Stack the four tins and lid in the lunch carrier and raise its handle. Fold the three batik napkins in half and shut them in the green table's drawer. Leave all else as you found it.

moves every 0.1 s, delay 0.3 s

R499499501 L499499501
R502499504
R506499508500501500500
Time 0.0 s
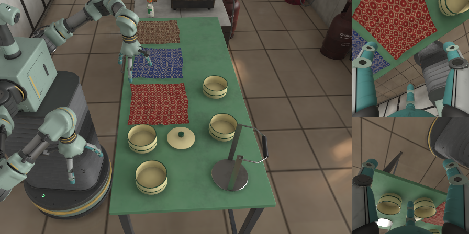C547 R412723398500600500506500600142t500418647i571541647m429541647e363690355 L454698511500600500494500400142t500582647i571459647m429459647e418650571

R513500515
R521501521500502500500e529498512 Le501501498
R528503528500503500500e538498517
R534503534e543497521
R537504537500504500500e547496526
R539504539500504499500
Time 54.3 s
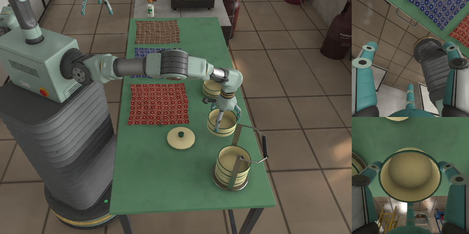C547 R553729462500600500548500588126t500428648i561535648m439535647e499635437 L399674603500600500590500457142t500582647i571459647m429459647e329625593

R460473472499505500500
R461473471500505500500
R464475468500505500500
R469477463500504501500
R475481457500504501500
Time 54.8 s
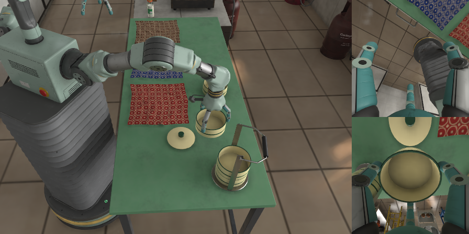C547 R539720452501600500553500585126t500428648i561535648m439535647e487619428 L399674603500600500590500457142t500582647i571459647m429459647e330625593

R480484453
R484487450500503500500
R487489449e479498477
R488489449499502500500e480500478
R489489449499502500500i475486502m525484502
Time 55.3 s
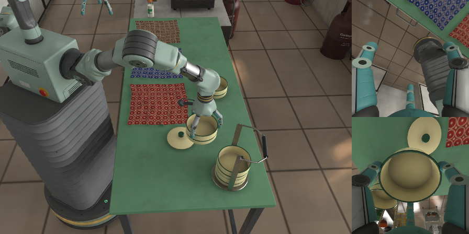C547 R529713433500600500558499582126t500428648i561535648m439535647e475611419 L399674603500600500590500457142t500582647i571459647m429459647e330625593

R497489451
R507491455500502500500
R520493467
R528496479
R529498490
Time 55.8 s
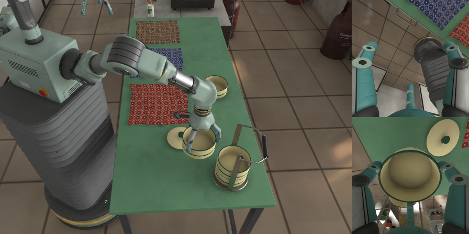C547 R528709415501600500560500580126t500428648i561534648m439535647e468612411 L399674603500600500590500457142t500582647i571459647m429459647e330625593

R524498495
hold
R505498498
hold
hold
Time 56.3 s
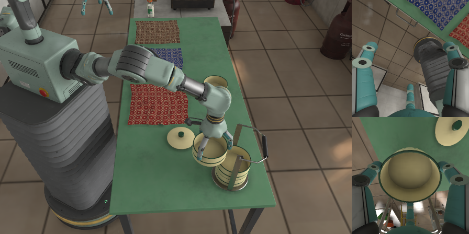C547 R538709410500600500560500580126t500428648i561534648m439535647e474618412 L399674603500600500590500457142t500582647i571459647m429459647e330625593

R499498500
hold
R500498500
R502498499
R506498499
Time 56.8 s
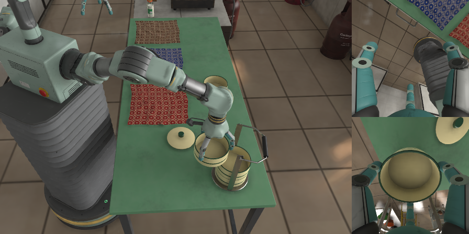C547 R538709410500600500560500580126t500428648i561534648m439535647e475619412 L399674603500600500590500457142t500582647i571459647m429459647e330625593

R511498498
R516499498
R519499497
R521500497
R522499497
